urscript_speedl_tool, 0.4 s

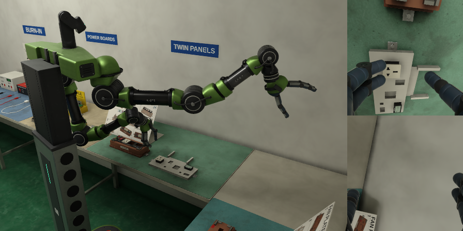R 499 465 1160, 81 58 -11, 58 -81 -8, 126, tips 0 -75 146, 12 73 146, -12 74 147. L -151 888 1616, 25 97 1, 54 -15 82, 54, tips 0 36 146, 12 -35 147, -12 -35 147. Base. Camera 1831, -1 41 91, 100 2 0

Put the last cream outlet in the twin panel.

speedl(in_tool([0.000, 0.000, 0.000, 0.00, 0.00, 0.00]), a=5) # right
rq_move(0) # right
set_thumb([0.000, 0.000, 0.000]) # right
set_index([0.000, 0.000, 0.000]) # right
set_middle([0.000, 0.000, 0.000]) # right
speedl(in_tool([-0.099, -0.036, 0.111, 0.29, 0.40, 0.00]), a=5) # left
rq_move(145) # left
set_thumb([0.000, 0.000, 0.000]) # left
set_index([0.000, 0.000, 0.000]) # left
set_middle([0.000, 0.000, 0.000]) # left
set_base([0.000, 0.000, 0.000])
